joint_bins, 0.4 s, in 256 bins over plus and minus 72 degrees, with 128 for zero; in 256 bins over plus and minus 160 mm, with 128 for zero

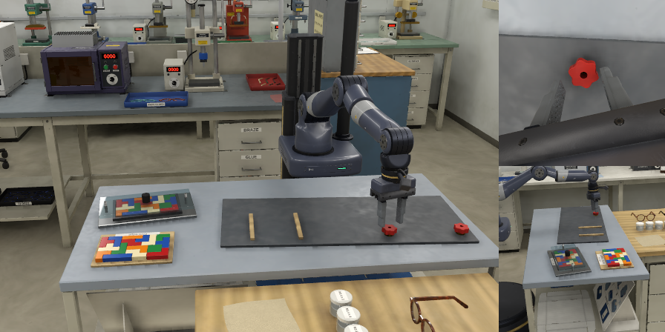R joints -5 72 22 0 84 -10, 742 57 51, 6 1 -100, 25 -97 0, 47. Torso joints 424. Base. Camera 1921 -456 716, -92 10 -38, 11 99 0

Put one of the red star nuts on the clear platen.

128 129 130 129 124 129 109 128 128 128 128
